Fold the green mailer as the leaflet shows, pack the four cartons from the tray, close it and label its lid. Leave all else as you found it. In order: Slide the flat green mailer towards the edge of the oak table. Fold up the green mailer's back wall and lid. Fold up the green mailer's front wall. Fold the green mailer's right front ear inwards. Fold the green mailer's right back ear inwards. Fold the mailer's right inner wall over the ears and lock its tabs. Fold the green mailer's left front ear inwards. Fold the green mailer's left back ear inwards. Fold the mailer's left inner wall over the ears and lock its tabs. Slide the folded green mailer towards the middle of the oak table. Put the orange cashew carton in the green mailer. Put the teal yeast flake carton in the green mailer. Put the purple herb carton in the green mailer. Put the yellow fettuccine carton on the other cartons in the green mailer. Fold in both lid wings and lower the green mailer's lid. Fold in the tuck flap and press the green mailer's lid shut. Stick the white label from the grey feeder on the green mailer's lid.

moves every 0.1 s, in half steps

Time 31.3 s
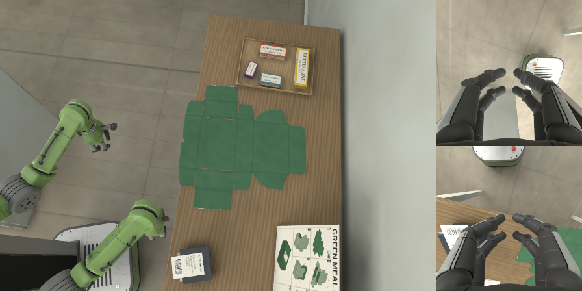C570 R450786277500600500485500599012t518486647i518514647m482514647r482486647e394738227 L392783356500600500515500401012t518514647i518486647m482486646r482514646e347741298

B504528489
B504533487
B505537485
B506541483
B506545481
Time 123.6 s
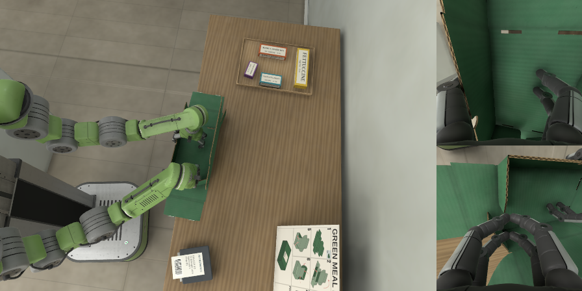C570 R479801326514596526516472595000t519495646i518508646m482506646r482494646e405761275 L473814369483598503597517482092t518554646i518446647m482446647r482554646e408761357

R500500500t500503498
hold
Lm500501499
R503498499
R510488497r500504498
R519476495m500496498
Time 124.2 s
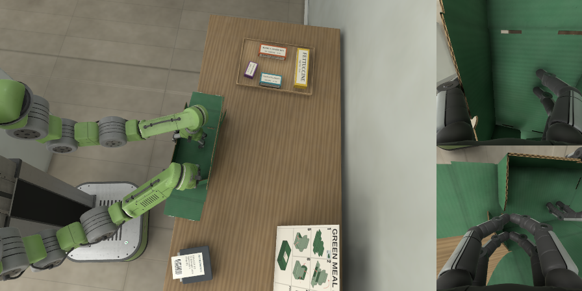C570 R480799326514596526516472595000t519495646i518508646m482506646r482493646e405760275 L473814369483599503597517482092t518554646i518446647m482447646r482554646e408762357

R519466497t500503499 Lm500499500
R512464498
R504474500
Ri500497498r500504498 Lm500500501r500499502
hold
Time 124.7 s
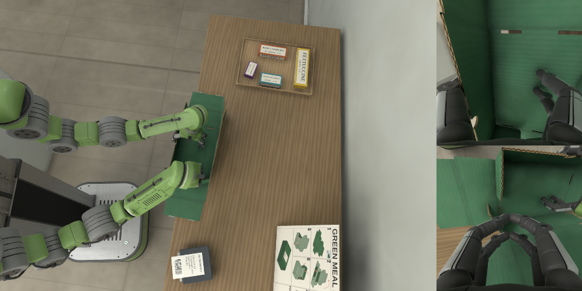C570 R483793325514596526516472595000t519495646i518508646m482506646r482494646e408756276 L473814369483599503597517482092t518554646i518446647m482446646r482554647e408762357

hold
R492504465t500501499i500497499m500497499r500502499
R489510431506500500500t500496500i500502500m500503500r500497500
R494528422524500499500t500491500i500506501m500508500r500492501 Lm500501500
R505546439541498499500t500490500i500508501m500510500r500491501 Lr500499501
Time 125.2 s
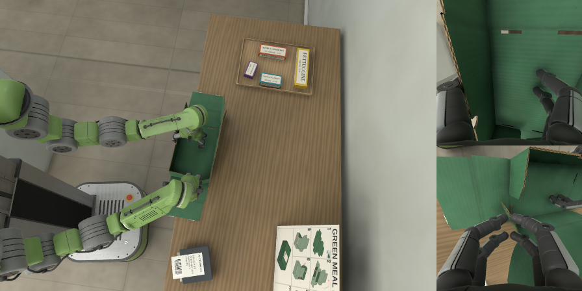C570 R481797314514592536515462591006t519489646i518511646m482510646r482489646e404761268 L473814369483599503597517482092t518554646i518446647m482446647r482554647e408762357

R512562459553498497500i500506501m500507501
R515566472559498498500t500497500r500497500
R518568477562498496500i500501500
R517560485558498495500t500501501i500499500r500501500
R503540514538500496500m500499500 Lr500499501
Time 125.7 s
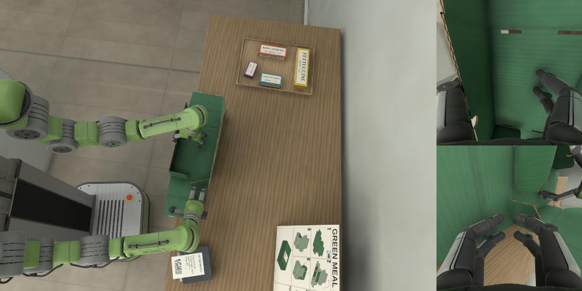C570 R485812309515564576512423563015t519485647i518515647m482516647r482485647e399774255 L473814369483599503597517482092t518554646i518446647m482446647r482554647e408762357

R490514548t500501500
R480498567499500497500t500501500r500501500
R480498567495500496500m500499500r500501500 Lm500501499
R487500544
R497500514498500499500 Lr500499501
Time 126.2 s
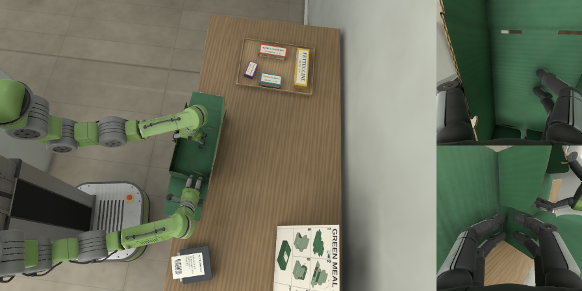C570 R482812322517563576510422562013t519486647i518514647m482514647r482486647e396777258 L473814369483599503597517482092t518554646i518446647m482447646r482554647e408762357

R504500478501500503500 Lm500499500
R508500452505500504500
R508500441 Lm500499501
R504500441
R501500464
